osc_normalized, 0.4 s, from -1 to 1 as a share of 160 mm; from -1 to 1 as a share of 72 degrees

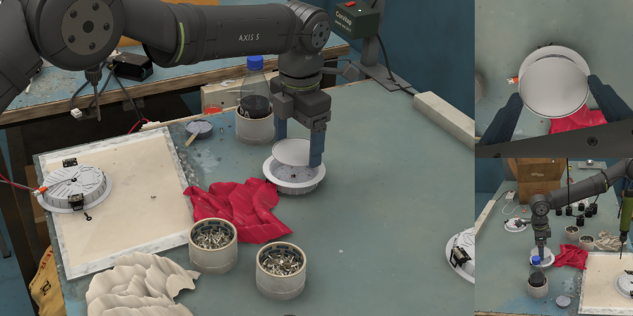R 349 692 73, 1 1 -100, 82 -57 0, 89. Camera 582 -129 640, -32 76 -57, 92 38 -1

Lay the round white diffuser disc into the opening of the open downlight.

[-0.008, -0.015, -0.141, 0.051, -0.036, 0.000, -0.56]
